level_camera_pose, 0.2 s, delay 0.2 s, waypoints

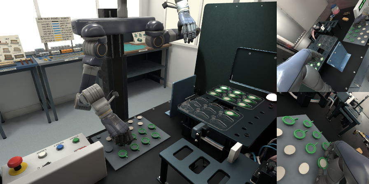R -75 508 545, 0 100 0, 84 0 -54, 22, tips 17 21 107, 17 72 107, 6 43 74, -10 41 64, -22 39 59. L 244 148 966, 0 100 0, -16 0 99, 96, tips 15 12 123, 21 -106 124, 4 -106 125, -13 -107 122, -28 -104 102. Base. Camera 1323, 0 44 90, 100 0 0
R481627386500600500584500446022t500500500i500500500m500500500r500500500l500500500 L561537491500600500484500599096t500500500i500500500m500500500r500500500l500500500 B500500500

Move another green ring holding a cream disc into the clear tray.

R481627386500600500584500445015t500505499i500495500r500500501 L561537492500600500484500599096
